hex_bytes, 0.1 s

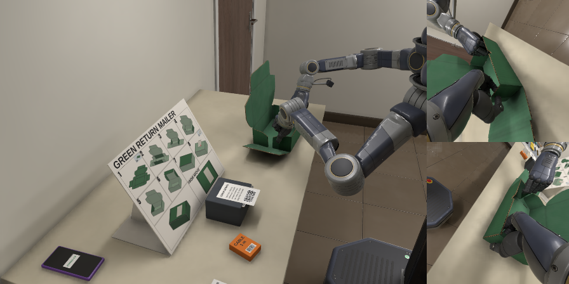R 364 721 1357, 0 99 13, -45 12 -89, 3, tips 15 28 126, 22 47 121, 3 47 120, -11 45 59, -21 43 52. L 240 700 1167, -34 93 16, -42 0 -91, 0, tips 17 -38 106, 19 -51 108, 7 -45 63, -10 -43 56, -22 -42 51. Base. Camera 742, -1 51 86, 100 2 0

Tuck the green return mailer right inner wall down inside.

7F17D47D58017DD7EBFFF800800800800800800800800800800800800800800800800800800800800800FFF800800800800800800800800800800800800800800800800800800
